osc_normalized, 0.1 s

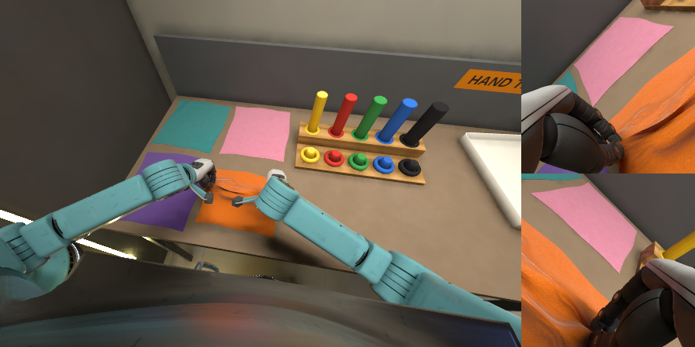R 396 14 862, 0 0 -100, 100 -5 0, 3, tips 14 31 124, 21 44 123, 4 53 124. L 400 215 864, 0 0 -100, -100 5 0, 0, tips 19 -47 122, 21 -59 126, 5 -46 123. Base. Head 9 57. Camera 117 10 1413, 53 8 -84, 15 -99 0

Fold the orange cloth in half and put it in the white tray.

[0.000, 0.000, 0.032, 0.000, 0.000, 0.000, 1.00, 0.000, 0.000, 0.000, 0.000, 0.000, 0.000, 0.000, 0.000, 0.000, 0.006, 0.000, 0.034, 0.000, 0.000, 0.000, 1.00, 0.000, 0.000, 0.000, 0.000, 0.000, 0.000, 0.000, 0.000, 0.000, 0.000, 0.000, 0.000, 0.000, 0.000]
